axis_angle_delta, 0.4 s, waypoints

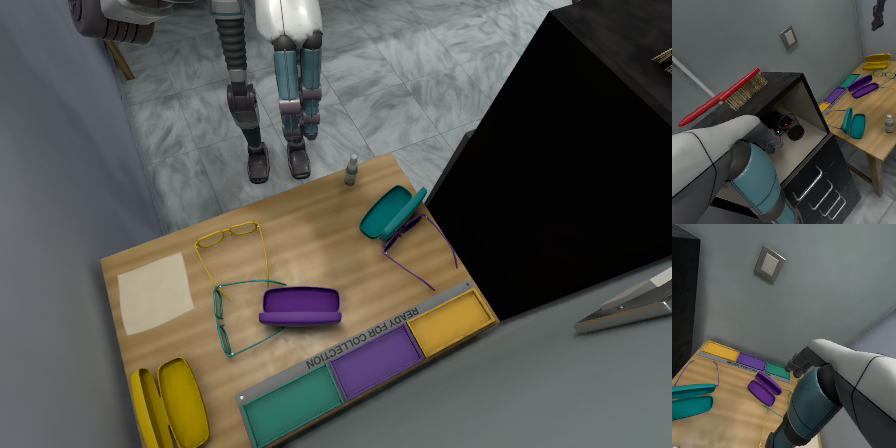R 692 54 391, 1 0 -100, 100 0 1, 119, tips 21 -14 152, 30 130 154, 6 130 155. L 459 559 389, 1 0 -100, -100 0 -1, 119, tips 21 14 152, 30 -130 154, 6 -130 154. Base. Camera 1060 25 743, -42 12 -90, 16 99 6

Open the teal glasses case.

right position: -2.4 -6.7 -10.9; rotation: 0.02 -0.66 0.75 10.9; thumb: 0.0 0.0 0.0
left position: 2.7 -14.0 -6.6; rotation: 0.04 -0.76 -0.65 3.8
base: 0.0 0.0 0.0
